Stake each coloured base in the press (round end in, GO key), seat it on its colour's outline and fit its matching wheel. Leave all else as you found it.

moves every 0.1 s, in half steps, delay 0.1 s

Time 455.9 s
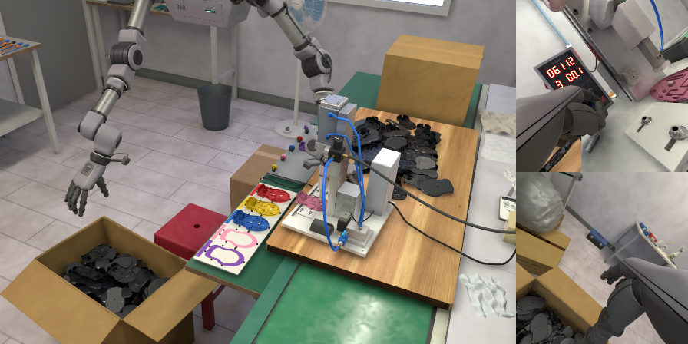C533 R376734558491599505448500415096t515488623i526605624m505606625r484606622l460602603e395642647 L589733573534584458448554566000t533422595i526390621m505460564r489462559l473464555e564650667

L429472552515514511500
L425464559521518513500
L422460559525522514500
L422460557525522514500
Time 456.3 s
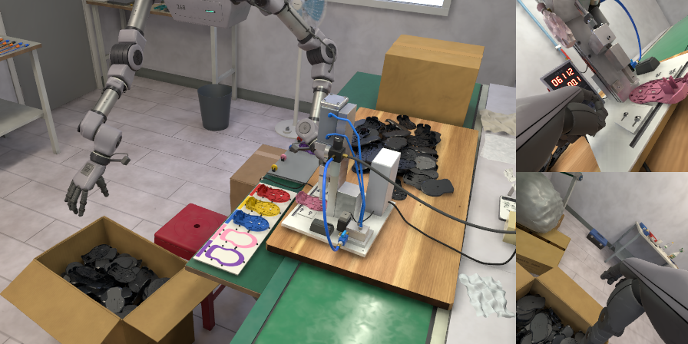C533 R376734559491599505448500415096t515488623i526605624m505606625r484606622l460602603e395642647 L572726585521592467453539579000t533422595i526390621m505460564r489462559l473464555e572640680

L429462552522520514500
L445472540516514512500
L470484524509508505500
L485492511503504503500
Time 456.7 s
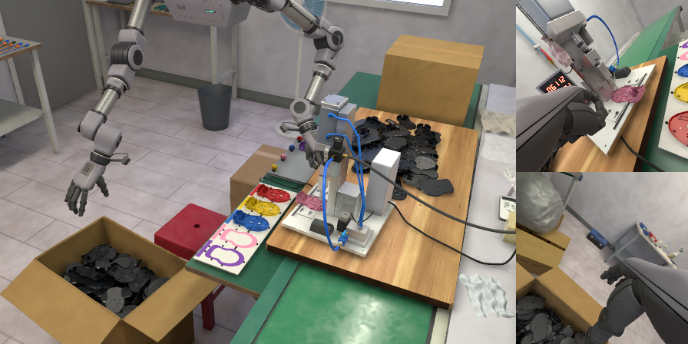C533 R376734559491599505448500415096t515488623i526605624m505606625r484606622l460602603e395642647 L561720594511597477459526588000t533422595i526390621m505460564r489462559l473464555e576632685

L496498502501502501500
hold
hold
L500500500
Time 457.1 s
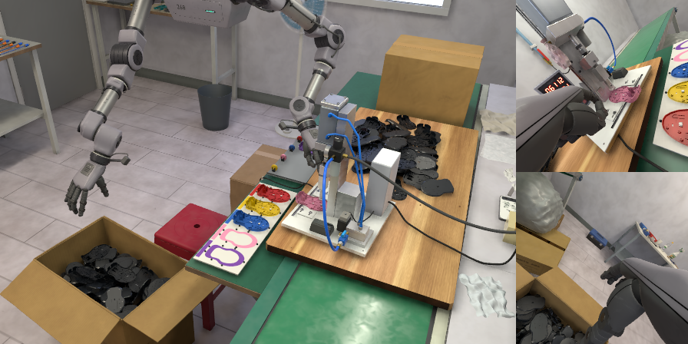C533 R376734559491599505448500415096t515488623i526605624m505606625r484606622l460602603e395642647 L560720595510597477460525588000t533422595i526390621m505460564r489462559l473464555e577632685

Lt500507508i500501501m500499501
Lt497527523i500502502m500499503r500500501
Lt491562532i500504503m500498507r500499504l500500502
Lt486577522i499505502m500499507r500499505l500499503
Lt485562508m500499506r500499505l500499504
